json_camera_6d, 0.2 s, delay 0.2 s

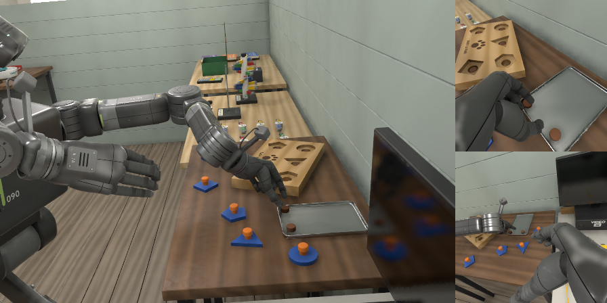R -183 34 699, 9 29 95, 100 -2 -9, 96, tips 15 -12 123, 21 106 124, 4 106 125, -13 107 122, -28 104 102. L 130 112 996, 54 84 9, -35 32 -88, 18, tips 15 -23 125, 15 -70 125, 6 -44 75, -10 -41 66, -22 -39 59. Camera 1377, -8 -92 -38
{"right": {"position": [-0.183, 0.034, 0.699], "rotation": [0.005, -0.957, 0.291, 0.996, -0.021, -0.085], "gripper": 0.096, "thumb": [0.015, -0.012, 0.123], "index": [0.021, 0.106, 0.124], "middle": [0.004, 0.106, 0.125], "ring": [-0.013, 0.107, 0.122], "little": [-0.028, 0.104, 0.102]}, "left": {"position": [0.130, 0.112, 0.996], "rotation": [0.764, -0.448, -0.464, -0.349, 0.318, -0.882], "gripper": 0.018, "thumb": [0.015, -0.023, 0.125], "index": [0.015, -0.070, 0.125], "middle": [0.006, -0.044, 0.075], "ring": [-0.010, -0.041, 0.066], "little": [-0.022, -0.039, 0.059]}}

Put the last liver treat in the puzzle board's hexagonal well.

{"right": {"position": [-0.183, 0.033, 0.698], "rotation": [0.003, -0.957, 0.291, 0.996, -0.023, -0.086], "gripper": 0.096, "thumb": [0.015, -0.012, 0.123], "index": [0.021, 0.106, 0.124], "middle": [0.004, 0.106, 0.125], "ring": [-0.013, 0.107, 0.122], "little": [-0.028, 0.104, 0.102]}, "left": {"position": [0.144, 0.149, 0.956], "rotation": [0.736, -0.464, -0.492, -0.332, 0.385, -0.861], "gripper": 0.018, "thumb": [0.015, -0.023, 0.125], "index": [0.015, -0.070, 0.125], "middle": [0.006, -0.044, 0.075], "ring": [-0.010, -0.041, 0.066], "little": [-0.021, -0.039, 0.059]}}
